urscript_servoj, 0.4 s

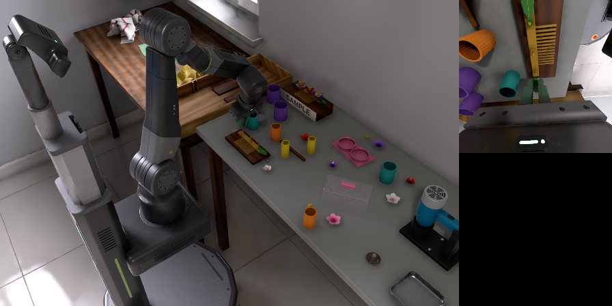R joints -10 23 101 22 55 -91, 446 78 75, 1 31 -95, -100 1 0, 10. Torso joints 351. Base. Camera -240 -916 1068, 39 62 -69, 82 -57 -5
servoj([-0.1802, 0.3963, 1.7572, 0.3793, 0.9584, -1.5917])
rq_move(232)
set_torso([0.351])
set_base([0.000, 0.000, 0.0000])

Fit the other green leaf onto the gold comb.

servoj([-0.1795, 0.4168, 1.7672, 0.3897, 0.9341, -1.6131])
rq_move(238)
